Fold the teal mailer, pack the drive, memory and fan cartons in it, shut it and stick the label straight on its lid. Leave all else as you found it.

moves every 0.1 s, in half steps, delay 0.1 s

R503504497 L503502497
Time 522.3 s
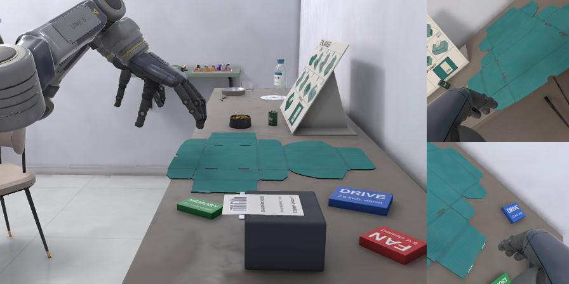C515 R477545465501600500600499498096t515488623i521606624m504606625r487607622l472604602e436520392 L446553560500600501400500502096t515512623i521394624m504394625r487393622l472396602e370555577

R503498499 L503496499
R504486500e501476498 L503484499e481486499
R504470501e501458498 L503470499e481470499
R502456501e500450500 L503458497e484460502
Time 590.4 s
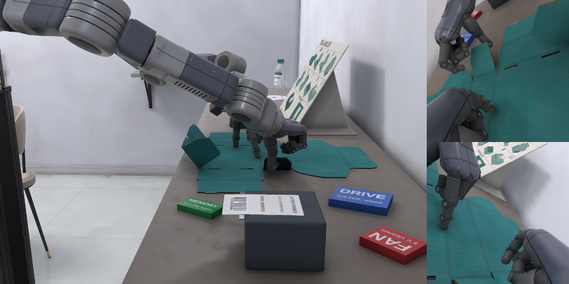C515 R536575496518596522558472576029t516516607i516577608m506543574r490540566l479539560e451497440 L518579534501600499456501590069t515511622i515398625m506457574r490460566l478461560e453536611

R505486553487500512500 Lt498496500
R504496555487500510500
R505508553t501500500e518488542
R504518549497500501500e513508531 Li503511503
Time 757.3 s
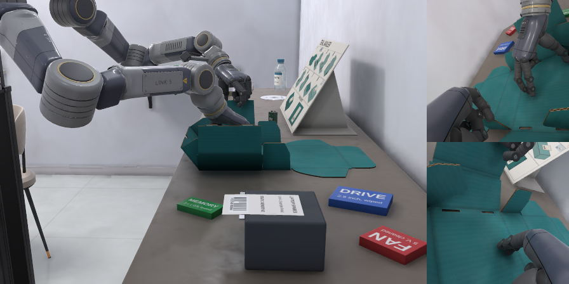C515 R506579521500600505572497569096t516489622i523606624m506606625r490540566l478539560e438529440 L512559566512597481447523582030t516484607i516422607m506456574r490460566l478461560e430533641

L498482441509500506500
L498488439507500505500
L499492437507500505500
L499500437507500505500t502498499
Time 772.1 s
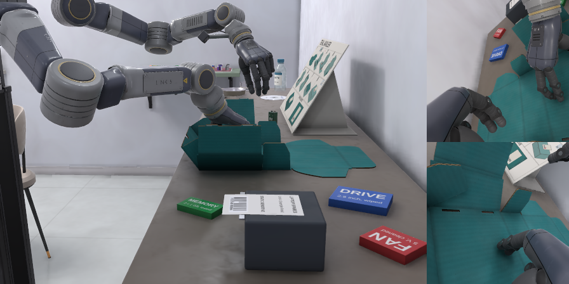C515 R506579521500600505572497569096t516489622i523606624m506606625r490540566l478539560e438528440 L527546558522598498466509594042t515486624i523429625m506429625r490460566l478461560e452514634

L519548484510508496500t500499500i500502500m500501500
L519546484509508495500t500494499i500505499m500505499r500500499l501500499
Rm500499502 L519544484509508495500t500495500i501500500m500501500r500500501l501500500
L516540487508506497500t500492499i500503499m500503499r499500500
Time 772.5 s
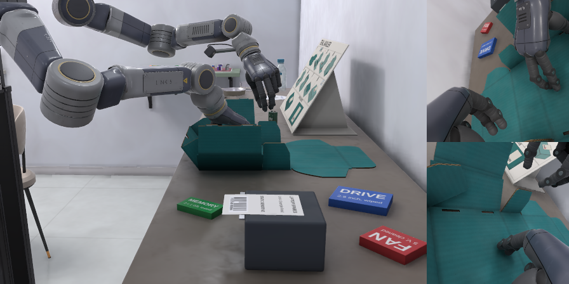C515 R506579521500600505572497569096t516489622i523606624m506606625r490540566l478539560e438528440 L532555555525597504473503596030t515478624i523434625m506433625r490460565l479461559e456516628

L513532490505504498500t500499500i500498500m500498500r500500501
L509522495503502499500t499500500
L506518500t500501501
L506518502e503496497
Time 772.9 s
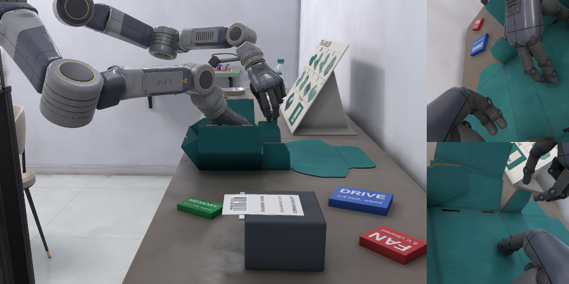C515 R506579521500600505572497569096t516489622i523606624m506606625r490540566l478539560e438528440 L534561553527596507476500597028t515475624i524432625m506432625r490460566l479461560e458517624

L506522502
L506522500
L506524500
L506524502
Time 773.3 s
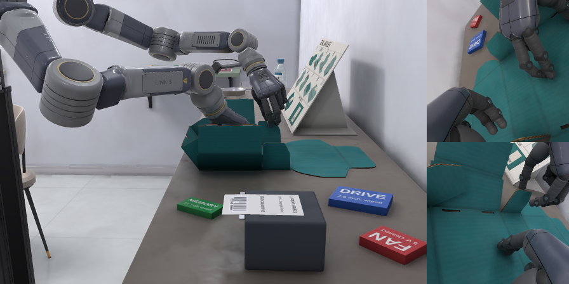C515 R506579521500600505572496569096t516489622i523606624m506606625r490540566l478539560e438528440 L536565553527596507476500597028t515475625i524432625m506431625r490460566l479461560e458518623

Rm501499501 L506522502
L506518502
L504514501
L502510501
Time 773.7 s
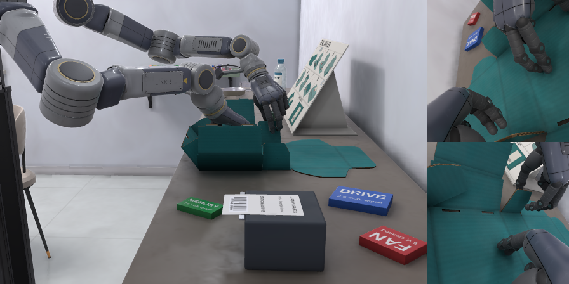C515 R506579521500600505572497569096t516489622i523606624m506606625r490540566l478539560e438528440 L537569553527596507476500597028t515475625i524432625m506431625r490460566l479461560e458520622

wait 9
Rm500499501
Lt500493499i500504500m500504500
hold
Li500504500m500504500
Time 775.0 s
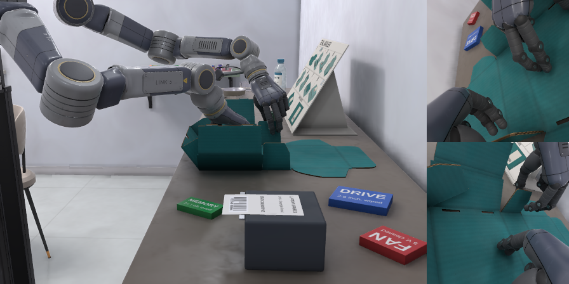C515 R506579521500600505572497569096t516489622i523606624m506607625r490540566l478539560e438528440 L537570554527596507475500597023t515471624i524434625m506434625r490460566l479461560e458521621

Lt500497500i500504500m500504500
Li500504500m500504500
Lt500497500i500504500m500504500
Lt500497500i500504500m500504500
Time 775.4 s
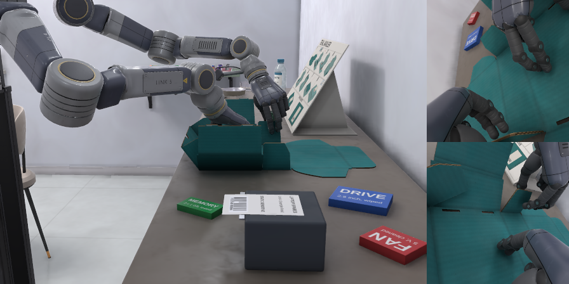C515 R506579521500600505572497569096t516489622i523606624m506607625r490540566l478539560e438528440 L537570554527596507475500597013t515467624i524439625m506439625r490460566l479461560e458521621

Lt500497500i500504500m500504500
Lt500497500i500504500m500504500
Lt500497500i500505500m500504500
Lt500496500i500505500m500504500
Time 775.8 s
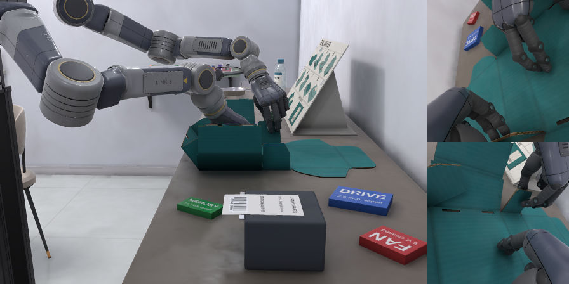C515 R506579521500600505572497569096t516489622i523606624m506607625r490540566l478539560e438528440 L537570554527596507475500597005t515464624i524444625m506443625r490460566l479461560e458521621

Lt500501500i500505500m500499500
Lt500495498i499501499m500502499r500500499
Lt501489496i499503498m500505497r500500497l500500498
Lt501484494i499504497m500507496l500500497
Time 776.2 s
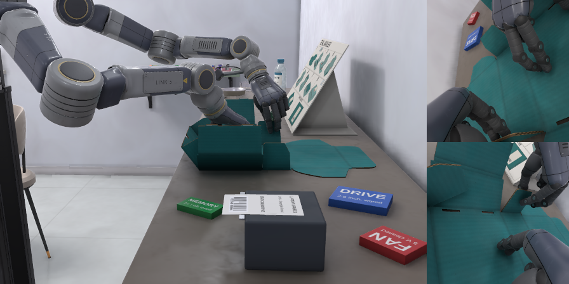C515 R506579521500600505572497569096t516489622i523606624m506607625r490540566l478539560e438528440 L537570554527596507476500597002t515463624i523448625m506444625r490460566l479461559e458521621

Lt501486495r500500497
Li499505498m499507497r500500497l501499497
Lr500500497
Rm501499502 Lr500500497l501499498
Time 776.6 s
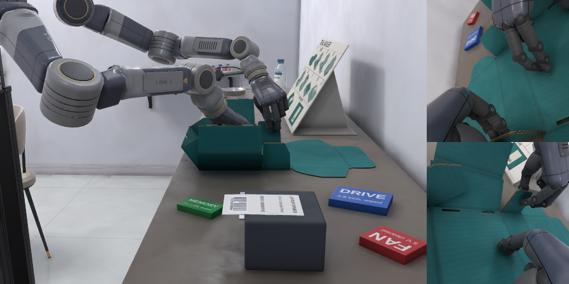C515 R506579521500600505572497569096t516489622i523606624m506607625r490540566l478539560e438528440 L537570553527596507476500597000t515461623i524448624m506444625r491460562l479460555e458521621

Lr500500497l500500498
hold
Lm500508496r499499498l500500498
L502502501
hold
L496498499500502500500t502487495r500499499l500499499
L491492496501506503500
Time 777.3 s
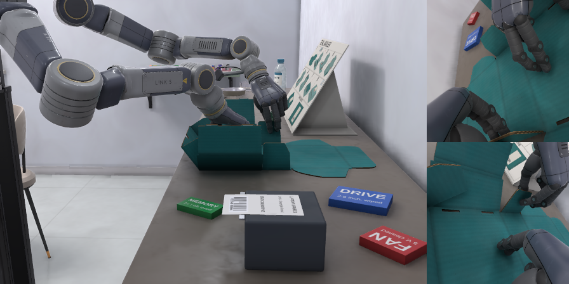C515 R506579521500600505572496569096t516490622i523606624m506606626r490540566l478539560e438528440 L537570553527596507476500597000t515461623i524448624m506444625r490459558l479460552e458521621

Rm500499501 L481486494500508506500
L471482491497506507500r500499499l500499499
L463484490498504510500
L459490488498500510500e497492514
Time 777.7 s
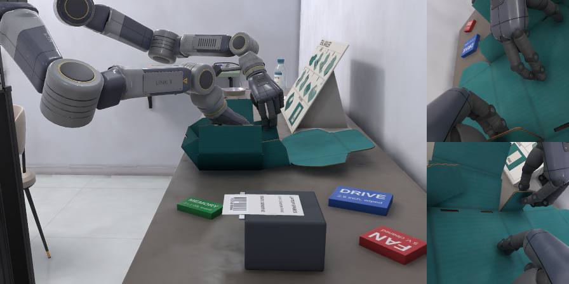C515 R506579522500600505572496569096t516489622i523606624m508606625r490540566l478539560e438528440 L533567552524597505480500598000t515461623i524448624m506445624r490458557l478459551e457520622

L460498486498494510500e493494517
Rm497499501 L458506486498488510500e489500517
L459514488499484508500t506487496m500506498r499499500e487504516
Rm496499501 L459522490499486502500e482510519
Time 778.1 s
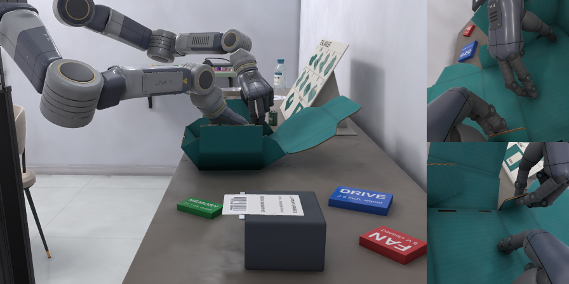C515 R505579522500600505571497570096t515488622i523606624m509606625r490540566l478539560e438529440 L525566550517598504476500597000t512460623i524448625m506446624r490458556l478458551e456520625

Rm495499501 L464526494503490493500
L472526495510492480500t507488496i498508497m499506497
Rm495498502 L478526496513494473500
Rm495497502 L480528496511496472500
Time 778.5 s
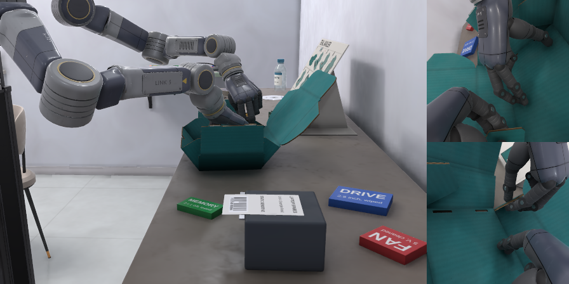C515 R505579522499600505571497570096t515488622i523606624m508608625r490540566l478539560e438528440 L518568549525597509467500595000t513459623i524446625m506446625r489457556l478458551e452522630

L484526498510496474500
L487524499509498478500t506489496i497510496
Rm495496502 L494520500506498485500
L497518501
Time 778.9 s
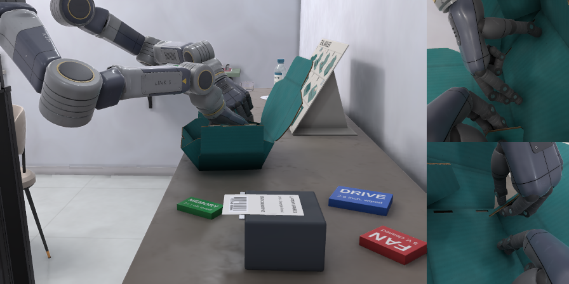C515 R505579522499600505571497570096t515488622i523606624m507608625r490540566l478539560e438529440 L515570548544588516465500594000t514459623i524446625m506446624r489457556l478458551e447527631

hold
Rm495495502
hold
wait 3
Rm495494502
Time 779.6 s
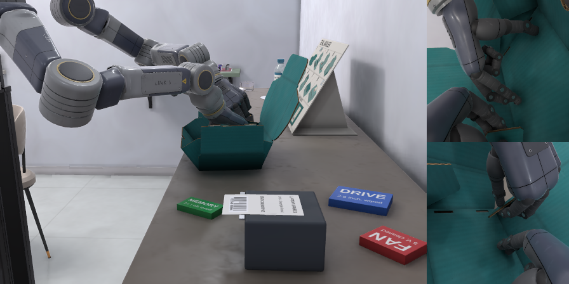C515 R505579522499600506571496570096t515488622i523606624m506607625r490540566l478539560e438529440 L515570548546587517464501593000t515460623i523446625m506446624r489457556l478458551e446528631

hold
hold
hold
Rm496493502
Lm500504498
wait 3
Rm496493502
hold
Rm496492503
hold
hold
Rm497492502
hold
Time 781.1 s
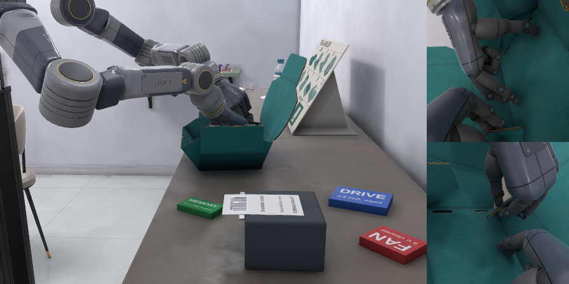C515 R505579522500600506571496570096t516488622i523606624m504606626r490540566l478539560e438529440 L515570548546587517464501593000t515460623i523446625m506447624r489457556l478458551e446528631

hold
Rm499493502
Rm500493502
hold
Rm501493502
hold
Rt501504501m501493502
Rm502493501
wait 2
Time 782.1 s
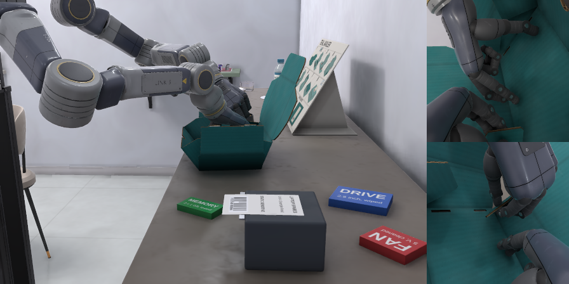C515 R506579521500600506572496569096t517488622i523606624m505606625r490540566l478539560e438529440 L515570548546587517464500593000t515460623i523446625m506447624r489457556l478458551e446528631

Rt500504501
Rm502493502
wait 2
Rt499504500
Rm502494503
hold
Rt498504501
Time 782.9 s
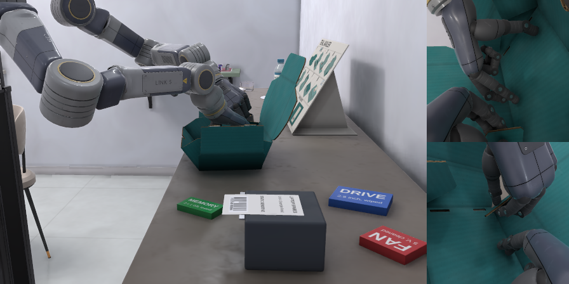C515 R506579521500600505573497569096t517488622i523606624m506607625r490540566l478539560e438529440 L515570548546587517464500593000t515460623i523446625m506447624r489457556l478458551e446528631

Rm501493502
hold
Rt498504501
hold
Rt497505501
Rm502493502
Lm500503499
hold
hold
Rt496504501
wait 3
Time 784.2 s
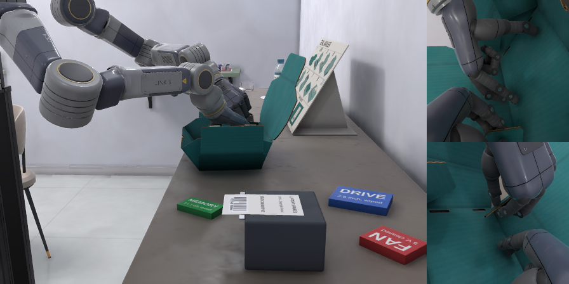C515 R506579521500600506573496568096t516488622i523606624m506606625r490540566l478539560e438529440 L515570548546587517464500593000t515460623i523446625m506446624r489457556l478458551e446528631

Rt496505500
Rm503494502
Rt495505500
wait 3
Rt494505501
hold
Rm502493501
hold
Rt494505500
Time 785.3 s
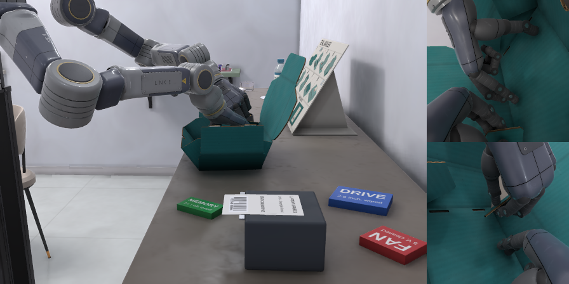C515 R506579521500600506573496568096t516488622i523606624m506606625r490540566l478539560e438529440 L515570548546587517464500593000t515460623i523446625m506446624r489457556l478458551e446528631

Rt493505500
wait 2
Rm503493503
Rt495504501
Rt496504501
hold
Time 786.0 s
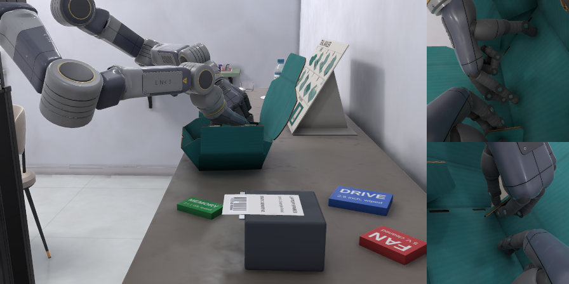C515 R506579521500600506573496568096t514489622i523606624m506606625r490540566l478539560e438529440 L515570548546587517464500593000t515460623i523446625m506446624r489457556l478458551e446528631

hold
hold
Rt496504500
Rt497504500
hold
hold
Rt497503501
hold
Rm502494501
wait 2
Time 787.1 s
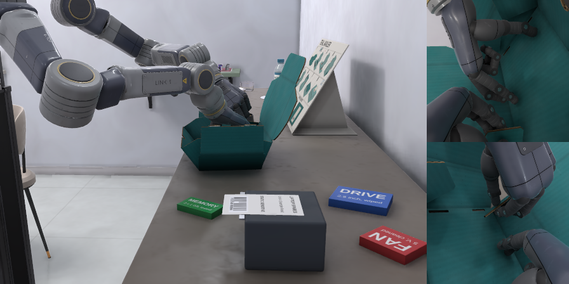C515 R506579521500600506573496568096t515489622i523606624m507606625r490540566l478539560e438529440 L515570548546587517464501593000t515460623i523446625m506446624r489457556l478458551e446528631

Lt504490497m499504499
Rt498504500
hold
hold
Rt498503501m501494502
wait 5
Rt499503500
Rm502495503
Rt499503501
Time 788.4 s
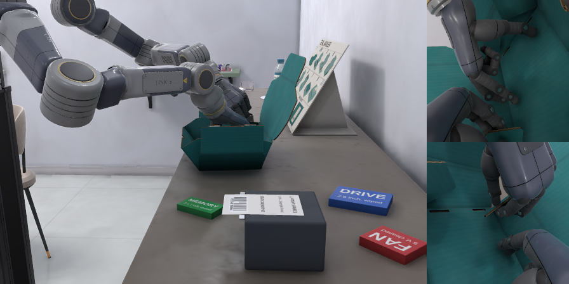C515 R506579521499600505573497568096t515489622i523606624m506606625r490540566l478539560e438528440 L515570548546587517464500593000t515460624i523446625m505447625r489457556l478458551e446528631

Rt499503501
hold
hold
hold
Rt500503501m502496501
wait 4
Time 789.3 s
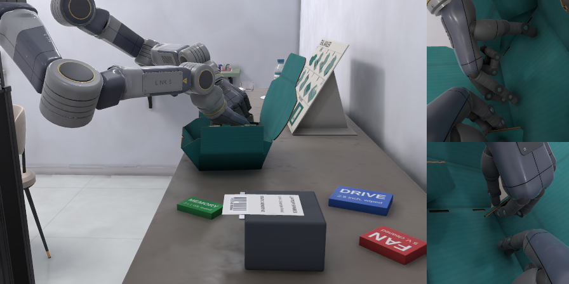C515 R506579521500600505573496569096t515490623i523606624m506606625r490540566l478539560e438529440 L515570548546587517464500593000t515460624i523446625m505447625r489457556l478458551e446528631

hold
hold
hold
hold
Rm501497501
hold
hold
hold
hold
Rt501502500
Lt503489496i499509496m500503498
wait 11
Rm501496502
hold
hold
hold
hold
hold
Rt501502501
hold
hold
hold
hold
Rm502497502
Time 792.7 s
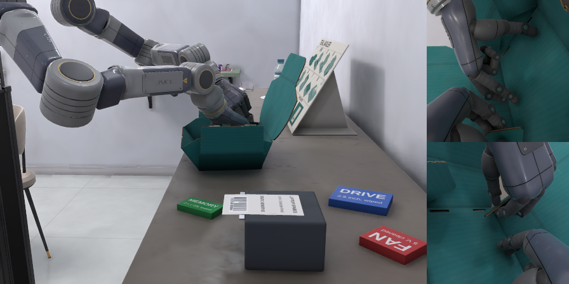C515 R506579521500600505573496569096t515489623i523606624m506606626r490540566l478539560e438528440 L515570548546587517464500593000t515460623i524446625m506447624r489457556l478458551e446528631

hold
Rt502503500
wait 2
Rt501502501
Rm501496501
hold
Rm501497501
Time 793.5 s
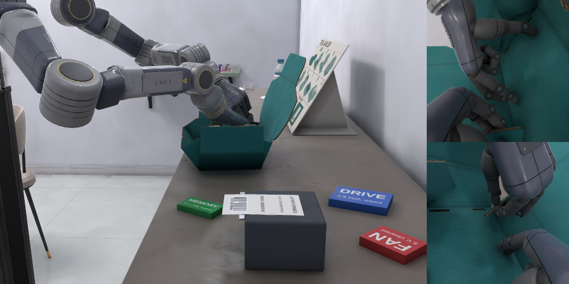C515 R506579521500600505573496569096t515489622i523606624m507606626r490540566l478539560e438529440 L515570548546587517464500593000t515460623i524446625m506447624r489457556l478458551e446528631

hold
hold
hold
hold
hold
hold
hold
Rm501498502
hold
hold
hold
hold
hold
Li497510496m500502499
Rm501498501
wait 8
Rt502502500
hold
hold
hold
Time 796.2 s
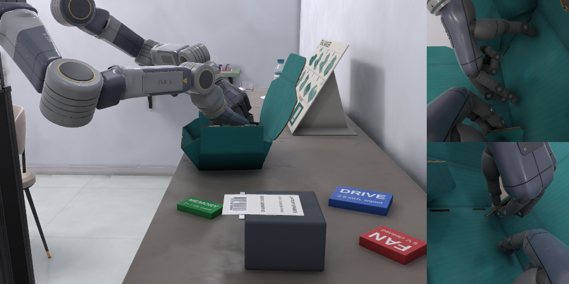C515 R506579521500600505572497569096t515490622i523606624m506607625r490540566l478539560e438528440 L515570548546587517464500593000t515460623i523446625m506446624r489457556l478458551e446528631

hold
Rm500498501
hold
hold
hold
Rm501497501
hold
hold
Rm501497502
hold
Lt503490497
hold
Rm501497502
hold
hold
hold
hold
hold
hold
hold
hold
hold
Rm501496502
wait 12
Rm501496501
hold
hold
hold
hold
hold
Rm501496502
hold
hold
hold
hold
hold
hold
hold
hold
hold
Lt502490496i499509496
Rm501496502
hold
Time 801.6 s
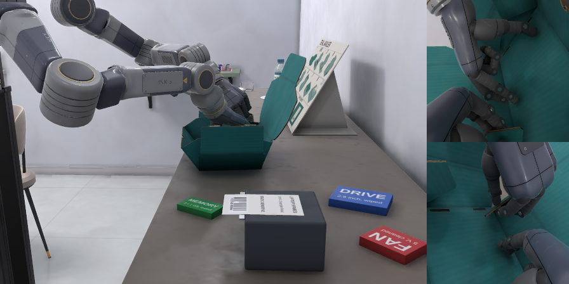C515 R506579521500600505572497569096t515490622i523606624m506607625r490540566l478539560e438528440 L515570548546587517464500593000t515460623i523446625m506446624r489457556l478458551e446528631

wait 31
Lt503490497
hold
hold
hold
hold
hold
hold
hold
hold
hold
hold
hold
hold
hold
Rt503502500
hold
hold
hold
Rm501495502
hold
hold
hold
hold
hold
hold
hold
hold
hold
hold
hold
hold
hold
hold
Rm500495502
L501512503500500500500t505482493i496513494m500506498l500500501
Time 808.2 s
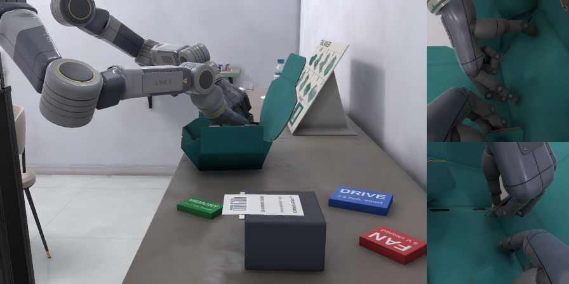C515 R506579521500600505572497569096t516489622i523606624m507607625r490540566l478539560e438528440 L515570548546587517464500593000t515460623i524447625m506447624r489457556l478458551e446528631

Lt505477490i496516493m500508496
L499514502t505477490
Rt503502501 L497514503m499509496l501500500
L492516503t504476489m499508496
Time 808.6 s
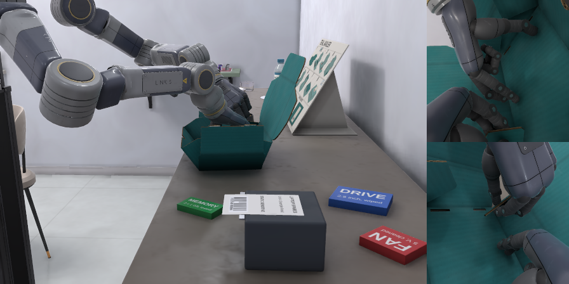C515 R506579521500600505572496569096t516489622i523606624m506607625r490540566l478539560e438528440 L515570548547587517464501593000t516460623i527448625m506448624r489457556l478458551e446528632

Rm501495501 L490518504i493514493
L490520504
L490520504i495516492
L489520506
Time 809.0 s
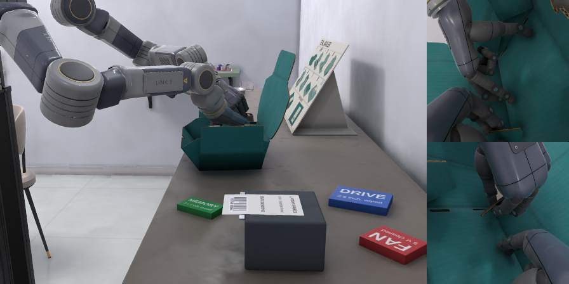C515 R506579521500600505572497569096t516489622i523606624m506606625r490540566l478539560e438528440 L513571549547587517464501593000t514459623i521447625m506447624r489457556l478458551e444529632

L489520506t507478490i500518491
L489520506
L491520505e495498507
L492520503
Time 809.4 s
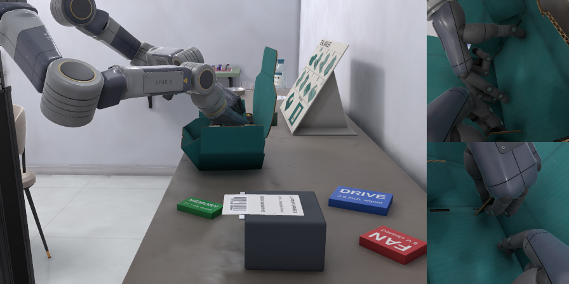C515 R506579521500600505572497569096t516489622i523606624m506606625r490540566l478539560e438528440 L511573550547587517464501593000t514459623i521447625m506447624r489457556l478458551e442531633

Rm501496502 Lt507477490i498516492
hold
Li496514493
Lt505475488i493510495
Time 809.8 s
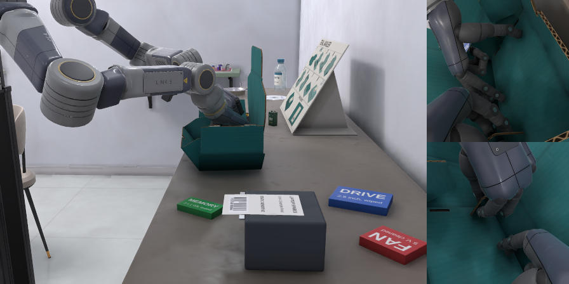C515 R506579521500600505572497569096t516489622i523606624m506606625r490540566l478539560e438528440 L510574550547587517464501593000t516461624i528450624m506448624r489457556l478458551e441531634

Rm500496502 Li494512494
hold
Lt505476489i495514493
hold
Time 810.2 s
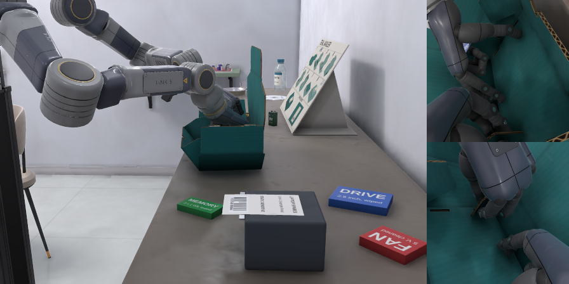C515 R506579521500600505572497569096t516489622i523606624m506606625r490540566l478539560e438528440 L510574550547587517464501593000t516460623i526448624m506448624r489457556l478458551e441531634

hold
Rm501496502
hold
hold
hold
hold
Rm501496502
hold
Lt506475489
Rm501497502
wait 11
Rm500497501
Lt507475489i495515493m499507497
hold
hold
hold
hold
Rm501498502
hold
hold
hold
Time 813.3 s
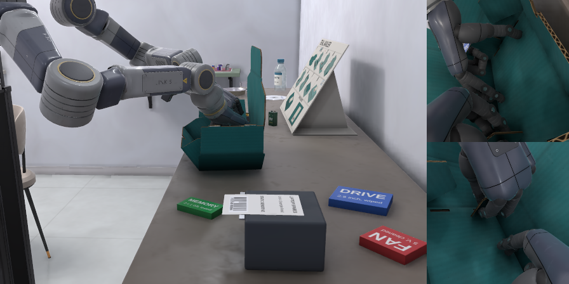C515 R506579521500600505572497569096t516489622i523606624m506606625r490540566l478539560e438528440 L510574550547587517464501593000t515460624i525448625m505447624r489457556l478458551e441531634

hold
hold
hold
Rm501498501
hold
hold
Lt507475488i495516492
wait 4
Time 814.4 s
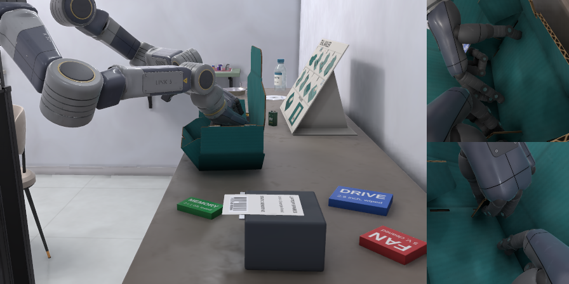C515 R506579521500600505572497569096t516489622i523606624m506606625r490540566l478539560e438528440 L510574550546587517464501593000t515460623i517447624m505447624r489457556l478458551e441531634

hold
hold
Lt506476489i502517492
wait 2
Lt503475489i496515493
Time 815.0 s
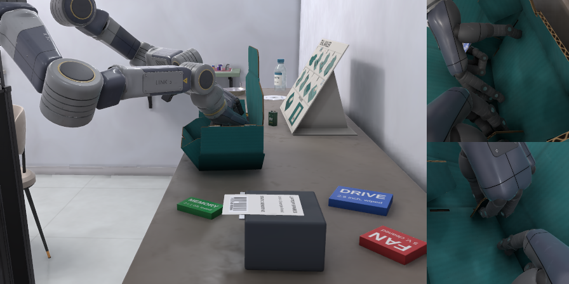C515 R506579521500600505572497569096t516489622i523606624m506606625r490540566l478539560e438528440 L510574550547587517464501593000t517460624i524448625m505448624r489457556l478458551e441531634

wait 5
Rm500498501
hold
hold
hold
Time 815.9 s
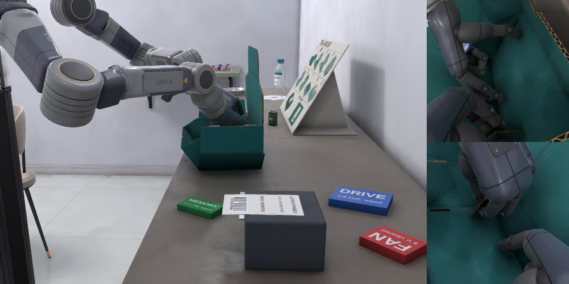C515 R506579521500600505572497569096t516489622i523606624m506606625r490540566l478539560e438528440 L510574550547587517464501593000t516460623i523448625m505447625r489457556l478458551e441531634

hold
Rm501498502 Lt502476488
hold
hold
hold
hold
hold
hold
hold
hold
hold
Lt501476489
hold
hold
hold
hold
hold
hold
hold
hold
hold
hold
hold
hold
Lt500476489
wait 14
Rm500499501
R493516497
R492488493
R495450485e506470481
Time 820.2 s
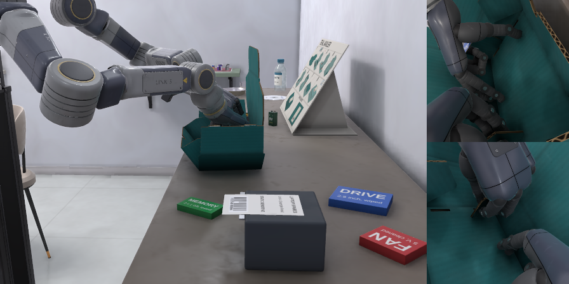C515 R506579521499600505572497569096t516490623i523606624m506608625r490540566l478539560e438528440 L510574550546587517464501593000t515460623i523448625m505448625r489457556l478458551e441531634

R499410476t498498500e509450471
R493398474502504501500t497497500m500500499e506448470 Lt499476489i497514493
R486400475503510499500m500501499e498456471
R475426475505522498500e482476469
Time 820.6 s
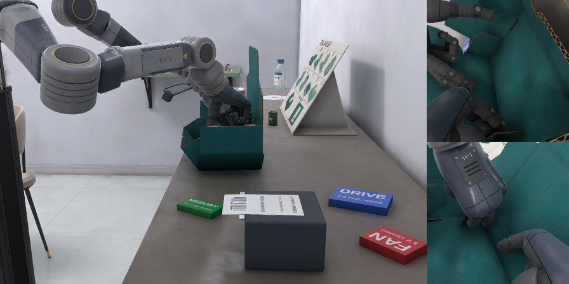C515 R505563516498600505573498568096t517489623i523606624m506605626r490540566l478539560e439521435 L511574550546587517464501593000t515460623i524448625m505447625r489457556l478458551e441531634

R462468470510536497500e458506466 Li495511495
R453500466513542494500e439530469
R451510467515544495500e432544477
R452512470515546495500e432550488 Lt502476489i497513493m501509495
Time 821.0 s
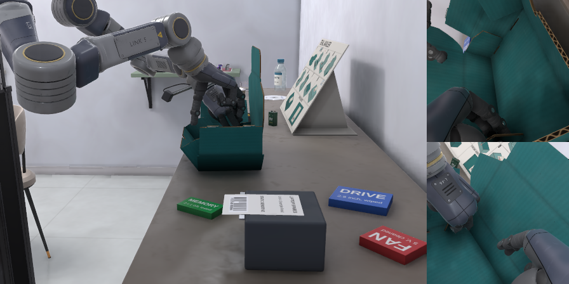C515 R498553510503599512587491548096t515488623i523606624m506606625r490540566l478539560e430521428 L510574550546587517464501593000t513460623i523449624m505446625r489457556l478458551e441531634

R452512470513546494500
R455510472510540496500
R464510477510532497500
R475508486507522498500 Lt504476489i498513494
